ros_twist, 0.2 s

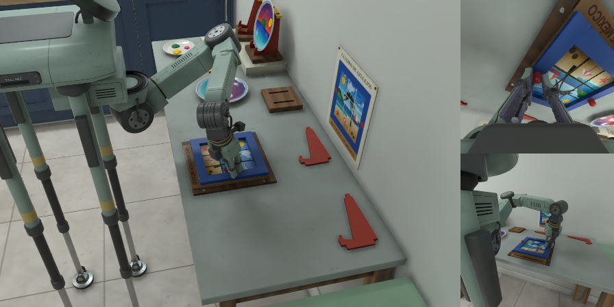R 504 -217 62, 26 17 -95, -55 84 0, 16. Base. Camera 284 -1191 959, 16 75 -64, 98 -22 0

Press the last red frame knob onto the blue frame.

twist: {linear: {x: 0.000, y: -0.001, z: -0.026}, angular: {x: 0.00, y: 0.00, z: 0.00}}
gripper: {position: 0.000}
cmd_vel: {linear: {x: 0.000, y: 0.000}, angular: {z: 0.00}}
